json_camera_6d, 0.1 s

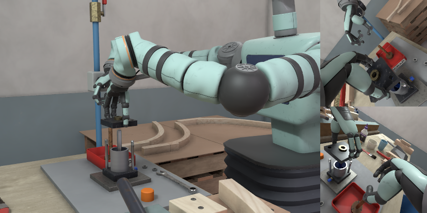R -148 0 1043, 22 97 -11, -74 10 -67, 14, tips 14 21 91, 14 58 92, 5 37 62. L -108 35 916, 0 99 16, 56 13 -82, 66, tips 13 1 105, 20 -77 105, 5 -77 105. Base. Camera 346, 0 -99 -15
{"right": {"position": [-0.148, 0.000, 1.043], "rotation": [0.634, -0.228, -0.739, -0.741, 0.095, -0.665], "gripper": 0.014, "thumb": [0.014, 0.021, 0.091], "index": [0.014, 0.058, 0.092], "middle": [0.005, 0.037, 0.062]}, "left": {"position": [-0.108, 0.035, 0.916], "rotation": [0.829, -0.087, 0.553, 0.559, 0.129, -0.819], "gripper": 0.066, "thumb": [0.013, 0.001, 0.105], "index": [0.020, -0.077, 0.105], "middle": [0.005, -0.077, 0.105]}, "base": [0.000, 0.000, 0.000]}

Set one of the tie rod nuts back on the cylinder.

{"right": {"position": [-0.149, -0.001, 1.045], "rotation": [0.625, -0.232, -0.746, -0.748, 0.097, -0.657], "gripper": 0.015, "thumb": [0.014, 0.020, 0.091], "index": [0.014, 0.058, 0.092], "middle": [0.005, 0.037, 0.062]}, "left": {"position": [-0.108, 0.037, 0.915], "rotation": [0.828, -0.086, 0.553, 0.560, 0.136, -0.817], "gripper": 0.051, "thumb": [0.012, -0.011, 0.106], "index": [0.020, -0.071, 0.106], "middle": [0.006, -0.072, 0.105]}, "base": [0.000, 0.000, 0.000]}
